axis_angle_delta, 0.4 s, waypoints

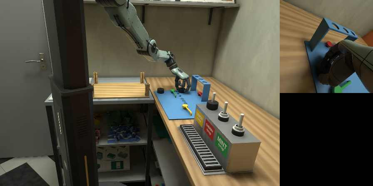R 723 149 34, 1 -4 -100, 33 -94 4, 45, tips 20 24 148, 31 88 150, 8 88 149, -13 48 77. Base. Camera -309 -800 533, 53 77 -37, 83 -56 3

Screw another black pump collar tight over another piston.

position: -0.2 -0.4 2.7; rotation: -0.80 -0.60 0.03 0.5; gripper: 3.0; thumb: 0.2 1.8 -0.3; index: -0.1 -0.9 -0.1; middle: 0.0 -0.9 -0.2; ring: 0.0 0.0 -0.4
base: 0.0 0.0 0.0
